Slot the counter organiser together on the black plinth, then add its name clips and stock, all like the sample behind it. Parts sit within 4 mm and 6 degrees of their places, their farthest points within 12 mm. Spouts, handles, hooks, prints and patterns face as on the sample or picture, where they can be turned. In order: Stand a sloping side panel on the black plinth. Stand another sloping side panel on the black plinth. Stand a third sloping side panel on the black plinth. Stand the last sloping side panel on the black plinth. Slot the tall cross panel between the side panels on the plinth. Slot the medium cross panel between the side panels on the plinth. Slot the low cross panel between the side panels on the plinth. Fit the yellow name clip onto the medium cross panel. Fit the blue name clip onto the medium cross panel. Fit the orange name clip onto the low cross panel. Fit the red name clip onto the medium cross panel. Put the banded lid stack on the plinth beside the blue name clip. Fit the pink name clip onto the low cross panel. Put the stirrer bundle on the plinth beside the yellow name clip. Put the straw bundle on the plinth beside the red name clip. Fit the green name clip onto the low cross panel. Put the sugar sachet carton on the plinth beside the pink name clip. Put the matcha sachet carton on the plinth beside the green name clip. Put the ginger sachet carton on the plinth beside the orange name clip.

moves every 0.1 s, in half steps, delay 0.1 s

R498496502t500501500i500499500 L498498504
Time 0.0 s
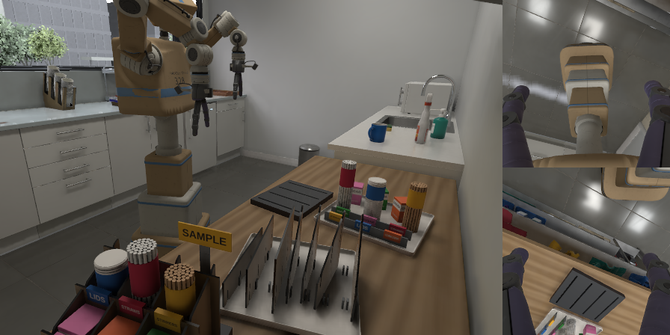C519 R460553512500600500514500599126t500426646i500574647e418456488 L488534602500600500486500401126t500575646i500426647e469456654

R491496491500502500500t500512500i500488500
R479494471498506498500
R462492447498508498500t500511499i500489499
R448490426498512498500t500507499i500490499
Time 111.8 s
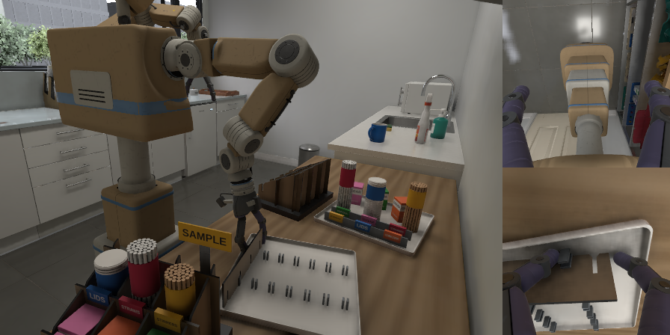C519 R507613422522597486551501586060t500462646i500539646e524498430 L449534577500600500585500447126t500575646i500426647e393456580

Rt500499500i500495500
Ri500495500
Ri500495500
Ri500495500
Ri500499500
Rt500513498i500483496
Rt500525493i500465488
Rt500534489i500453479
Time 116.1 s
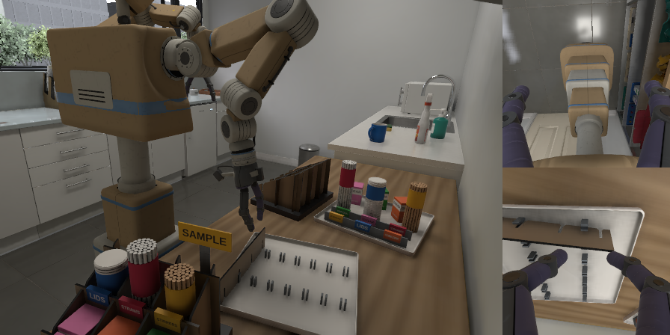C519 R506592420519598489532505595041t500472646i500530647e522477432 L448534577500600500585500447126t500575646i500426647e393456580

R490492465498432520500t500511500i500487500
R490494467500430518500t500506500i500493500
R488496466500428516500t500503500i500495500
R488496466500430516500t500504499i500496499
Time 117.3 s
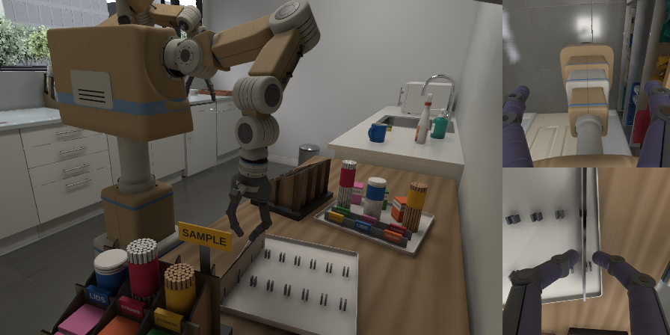C519 R501591401492600504410492543014t500484646i500514647e524481432 L449534577500600500585500447126t500575646i500426647e393456581

hold
R498516500498500500500
R498534500
R496540502
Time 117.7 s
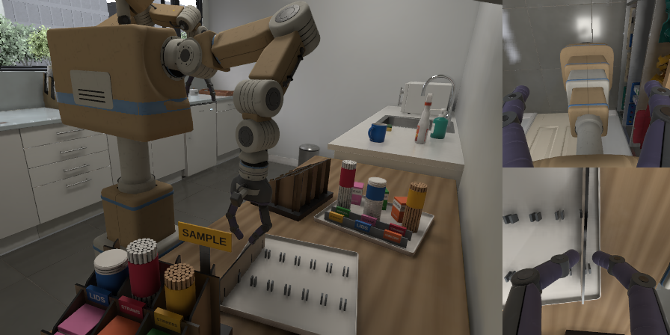C519 R501593401492600504410492543014t500484646i500515647e524482432 L448534577500600500585500447126t500575646i500426647e393456581

R496538500498500498500
R498534500
R498524500
R496512502
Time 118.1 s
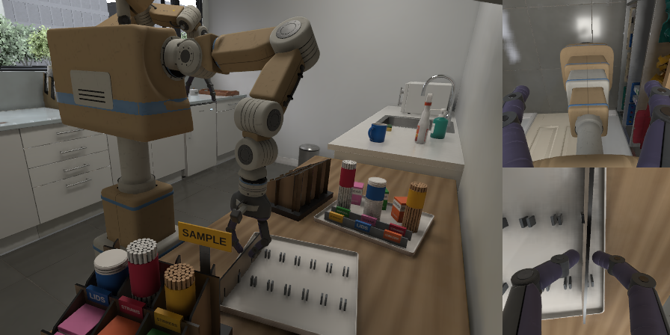C519 R501602401493600503410492542014t500484646i500515647e524490430 L449534577500600500585500447126t500575646i500426647e393456581

hold
hold
Rt500506500i500495500
hold
Rt500506500i500495500
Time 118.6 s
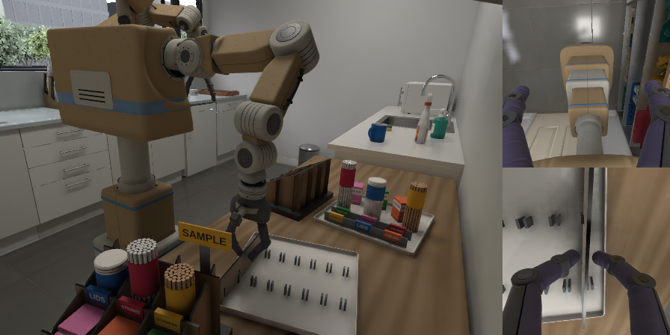C519 R501603401493600503410492543012t500485646i500514647e524492430 L448534577500600500585500447126t500575646i500426647e393456581

Rt500506500i500495500
Rt500506500i500495500
Rt500501500i500499500
Rt500511494i500482491
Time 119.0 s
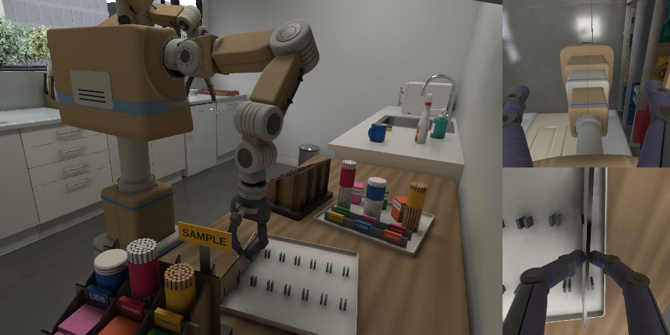C519 R501603401493600503410492543001t500492647i500509647e524491430 L449534577500600500585500447126t500575646i500426647e393456581

Rt500522486i500467478
Rt500530479i500458467
R498496498t500528481i500459469
R496494498t500528481
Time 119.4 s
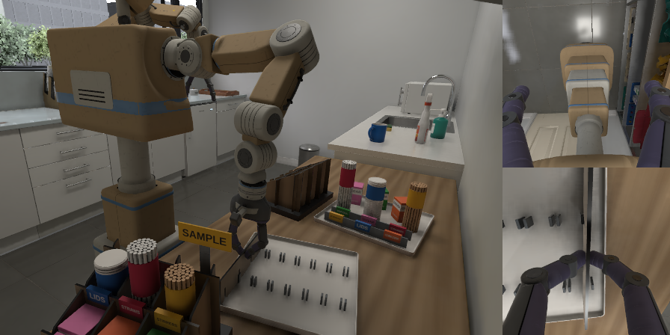C519 R501603401493600503410492543000t500494645i500508646e524492430 L449534577500600500585500447126t500575646i500426647e393456581

R496492500i500459469
R498492500
hold
hold
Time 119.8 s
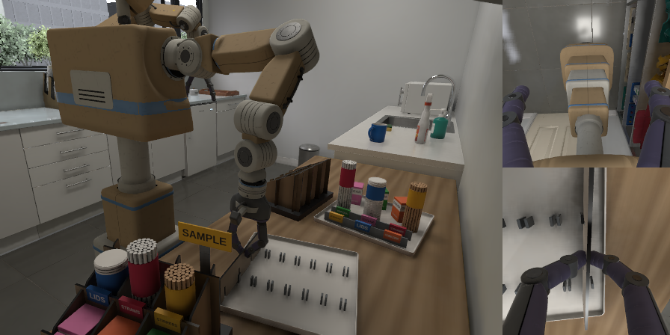C519 R501602401493600503410492543000t500494645i500508646e524491430 L449534577500600500585500447126t500575646i500426647e393456581

hold
R496484500
R496470500
R498462500
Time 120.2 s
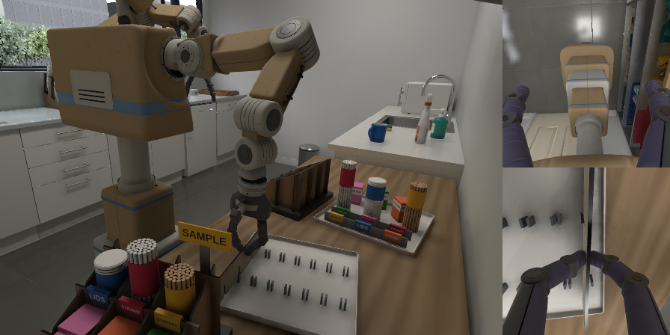C519 R501600401493600503410493543000t500494645i500508646e524490430 L449534577500600500585500447126t500575646i500426647e393456581

R498464500
R496476500
hold
hold
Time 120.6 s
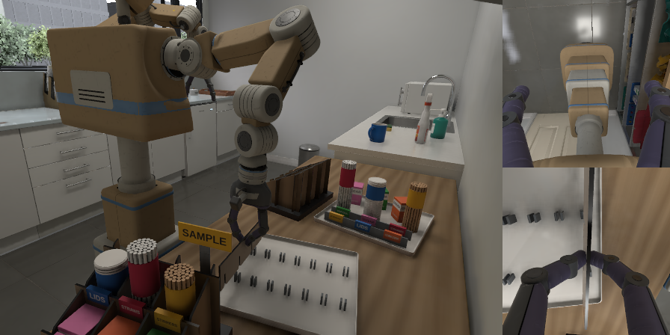C519 R501594401493600503410493543000t500494645i500508646e524484431 L448534577500600500585500447126t500575646i500426647e393456581

hold
R500478514e504480515
R506460533500502500500
R513450558500504500500
R517448580500506500500
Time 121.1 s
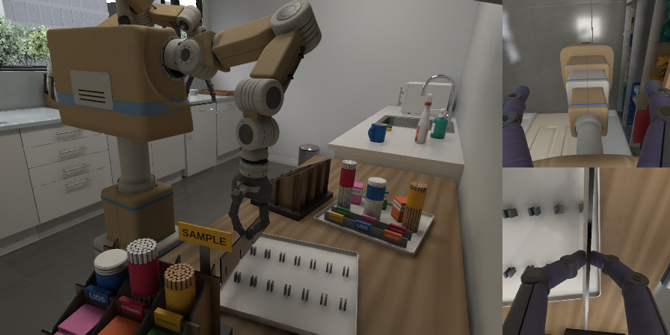C519 R502591404493600503410493543000t500494645i500508646e524479434 L449534577500600500585500447126t500575646i500426647e393456580

R520446591502506502500
R523446595502506502500
R523446595502506500500
R521448595502506500500
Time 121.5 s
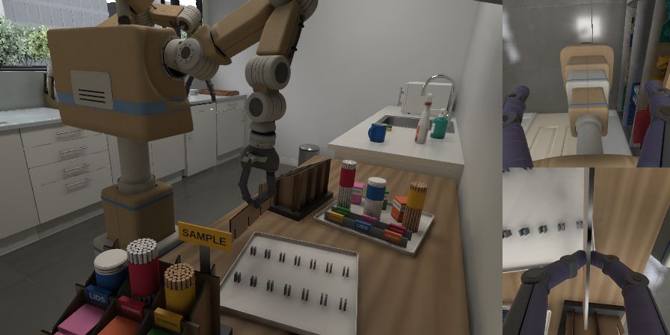C519 R507580423493600503412492547000t500494645i500508646e523461448 L449534577500600500585500447126t500575646i500426647e393456580

R521448595502506500500
R520452589502506500500
R510470568502506502500e443444487
R507484543e428454405
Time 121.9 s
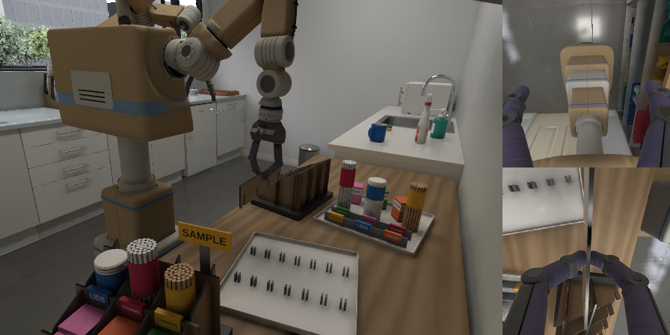C519 R512569444493600503414492551000t500494645i500508646e517448466 L449534577500600500585500447126t500575646i500426647e393456580

R509488527502502498500e444480407
R509488527e471496454
R508490533500502500500e491498487
R506490535e500500498
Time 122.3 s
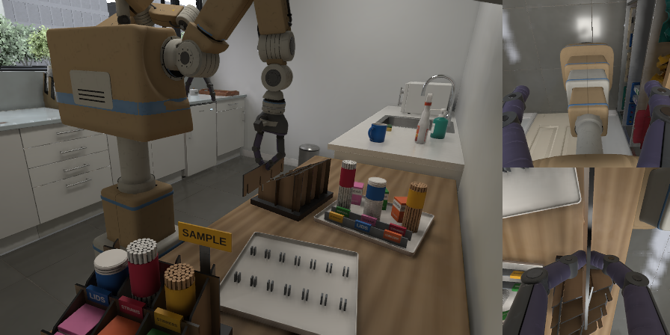C519 R514566452493600504415492553000t500494645i500508646e504441450 L448534576500600500585500447126t500575646i500426647e393456580

R510498555500504500500e513510495
R519506583500506500500t500527482i500458468e531528492
R523510599500506500500e549544494
R524512601500506500500e560554501
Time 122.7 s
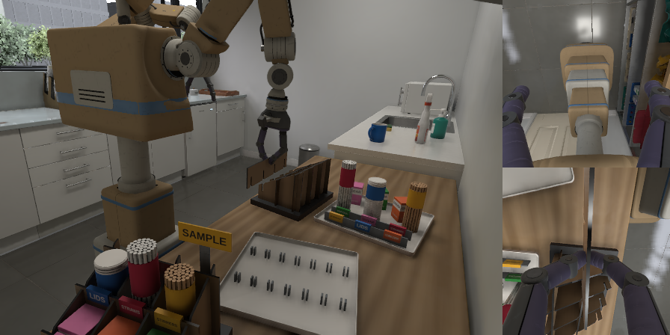C519 R518566466493600504417492555000t500494645i500508646e507443449 L448534577500600500585500447126t500575646i500426647e393456580

R526514604502508500500e561554525
R524514607502508498500
R522514607502506498500
R522516603502506500500
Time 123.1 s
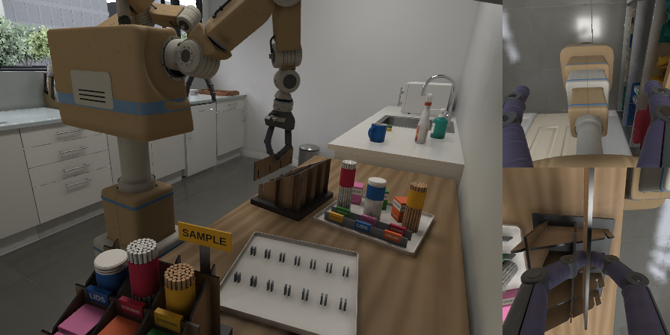C519 R524570488493600504420492560000t500494645i500508646e520454455 L449534577500600500585500447126t500575646i500426647e393456580

R521520599502506500500
R520524589504504498500e525536575
R513530564504504498500e522540553
R504534535e518538536
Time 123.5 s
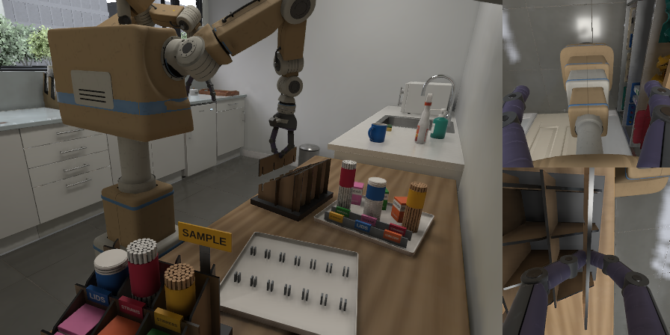C519 R529576510492600504423491563000t500494645i500508646e527461473 L449534577500600500585500447126t500575646i500426647e393456580

R500524514e512526521
R498508504e505512509
hold
R496496498
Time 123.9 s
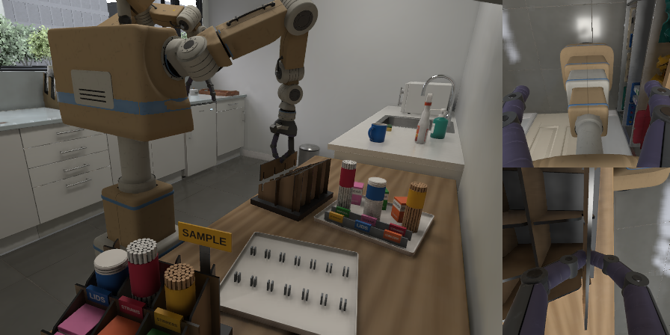C519 R530581515493600505424491564000t500494645i500508646e530466478 L449534577500600500585500447126t500575646i500426647e393456580

hold
R498504498
R498514498
R498520500
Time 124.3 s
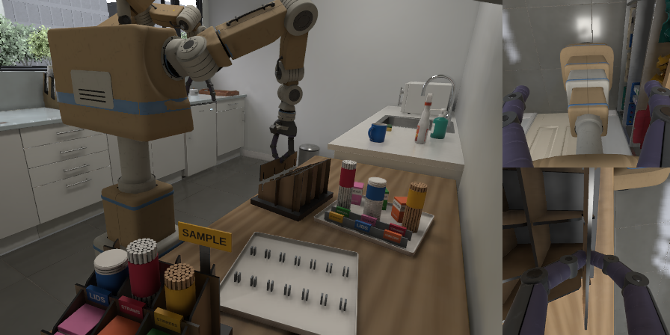C519 R530582515493600506424491564000t500494645i500508646e530467478 L449534577500600500585500447126t500575646i500426647e393456580

R498520500
R496522500
R496528500
R496528498
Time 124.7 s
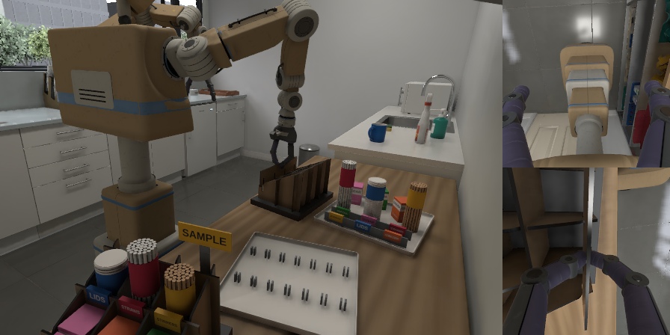C519 R531588515493600505424491564000t500494645i500508646e531470480 L449534577500600500585500447126t500575646i500426647e393456580

R496526498
R498524500
R498526500
R498528500
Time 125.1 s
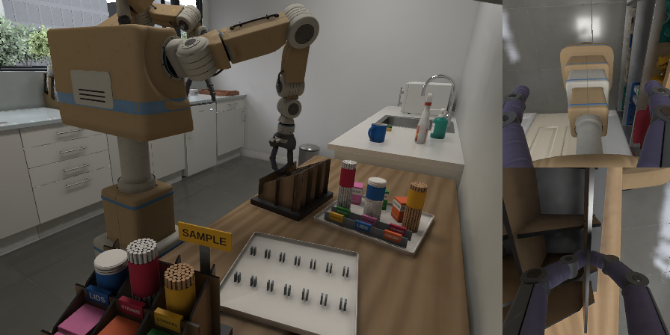C519 R530594515493600506424491564000t500494645i500508646e533475482 L448534577500600500585500447126t500575646i500426647e393456580

R496532500
R496530498
R496530498
R498526498t500527482i500459470
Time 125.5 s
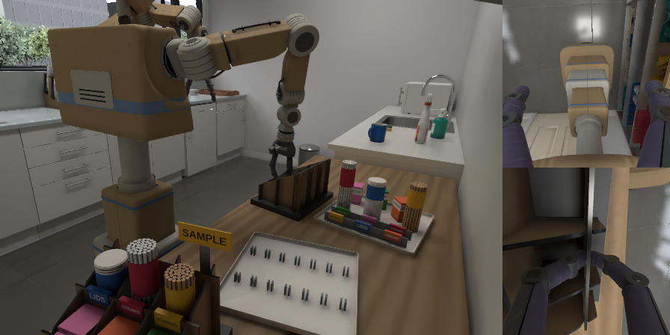C519 R531600515493600506424491564000t500495645i500508646e534480485 L449534577500600500585500447126t500575646i500426647e393456580

hold
R498514498
R498500498
R498496498498500500500
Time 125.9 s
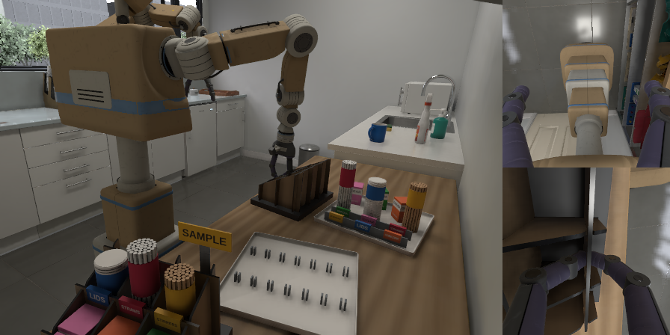C519 R531600515493600506424491564000t500495644i500508645e534481485 L448534577500600500585500447126t500575646i500426647e394456580

hold
R496498498
hold
Rt500525484i500462474
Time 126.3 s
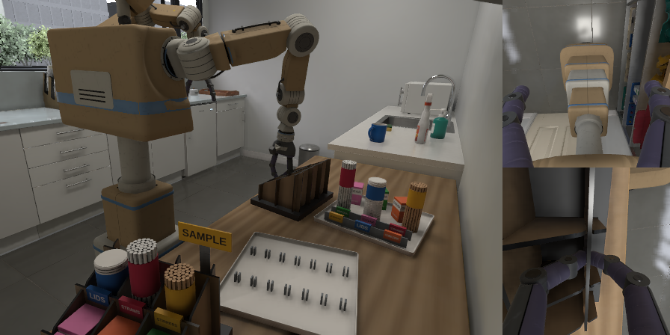C519 R531600515493600505424491564000t500494644i500508645e534480485 L449534577500600500585500447126t500575646i500426647e393456580

Rt500512494i500481491
Rt500499500i500500501
Rt500497500i500502500
Rt500496500i500504500
Rt500497500
hold
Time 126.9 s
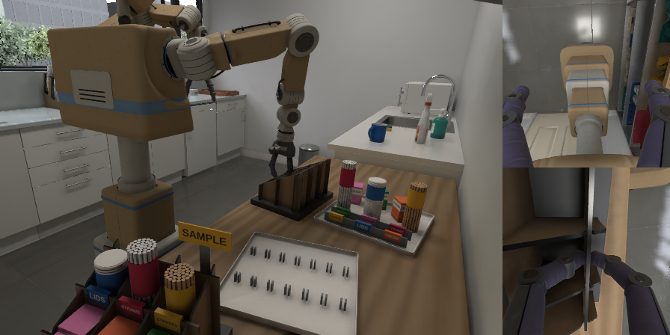C519 R530600515493600505424491564003t500491644i500510646e534480485 L449534577500600500585500447126t500575646i500426647e393456580

hold
Rt500499500
Rt500497500i500501500
Rt500496501i500502501
R498496500
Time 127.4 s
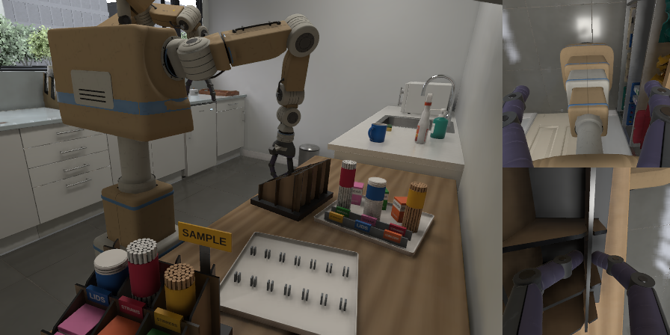C519 R530600515493600505424491564008t500488645i500513646e534480485 L449534577500600500585500447126t500575646i500426647e393456580

Rt500496501i500504501
R498480500i500503500
R498456498
R503430490500494500500t500499500
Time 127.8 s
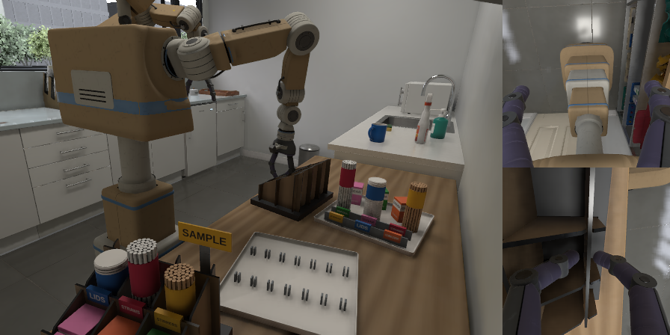C519 R531597515493600505424491564016t500483646i500516647e534479484 L449534577500600500585500447126t500575646i500426647e393456580

R510410479500482498500
R527410459500466496500
R541426438500450496500e476446445
R551438427500438496500
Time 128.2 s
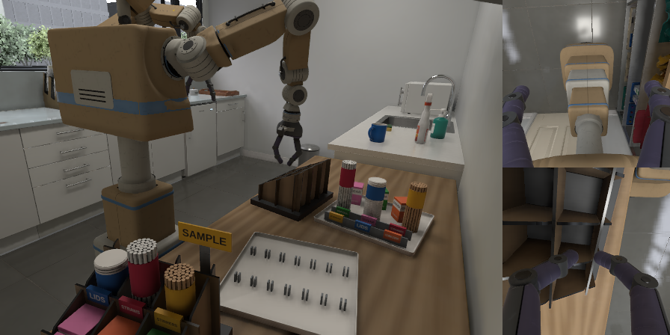C519 R535580508494600505413492549017t500483646i500517646e530466473 L448534577500600500585500447126t500575646i500426647e393456580

R557444422499432494500
R560456416499430494500
R560472416499430494500
R560488416499428494500
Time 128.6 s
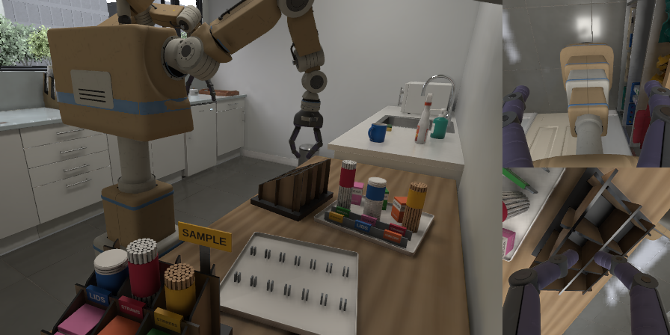C519 R548570491495600503400495500017t500483646i500517646e524458461 L449534577500600500585500447126t500575646i500426647e393456580

R562504415499426494500
R560516416499428494500e512518503
R560520416499428494500
R551528425498436496500
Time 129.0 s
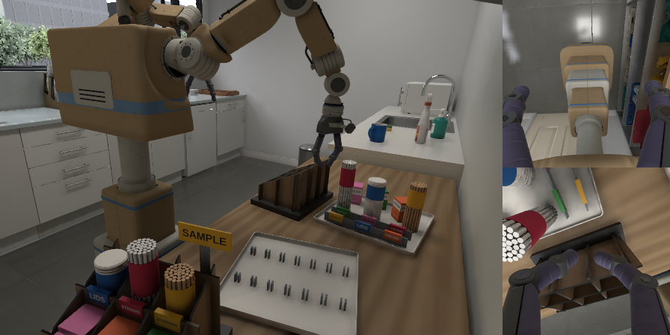C519 R563572472498600501415499448017t500483646i500517646e524458459 L449534577500600500585500447126t500575646i500426647e393456581

R537540442498450496500
R522562466498470496500
R508584485498486498500
R498582496
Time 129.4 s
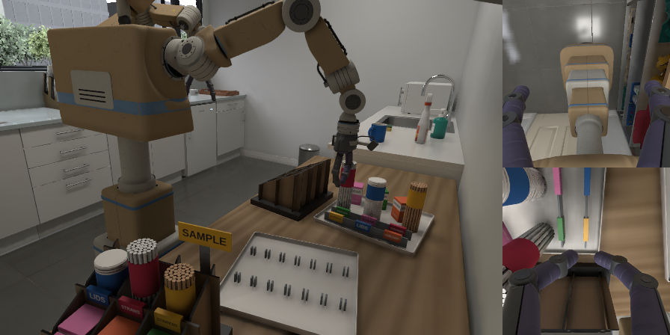C519 R571584462499600500436499424017t500483646i500517646e530468458 L449534577500600500585500447126t500575646i500426647e393456581

R496562500
R496532502
R496510502
hold
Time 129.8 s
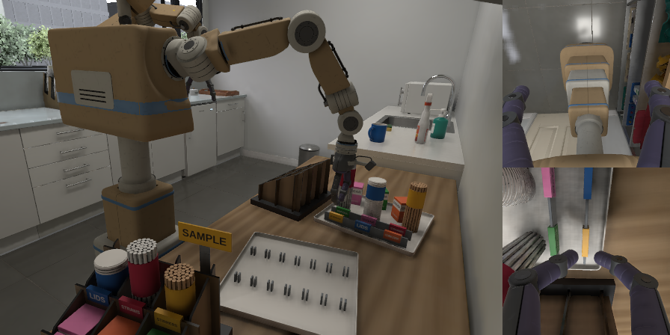C519 R571596462499600499436499423017t500483646i500517646e534480458 L449534577500600500585500447126t500575646i500426647e393456581

hold
hold
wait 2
R496494498
hold
